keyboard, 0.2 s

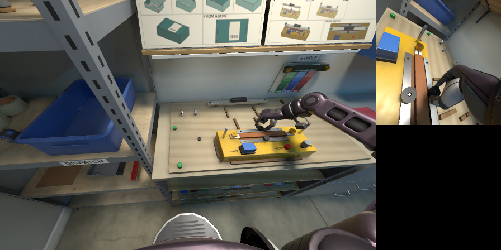R 337 443 374, 0 100 0, -81 0 58, 11, tips 13 22 104, 14 55 105, 6 38 58, -9 35 52, -18 34 47. Base. Camera 546, 0 75 66, 100 0 0

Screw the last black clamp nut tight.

> z5 thumb -1 -11 2 index -2 10 2
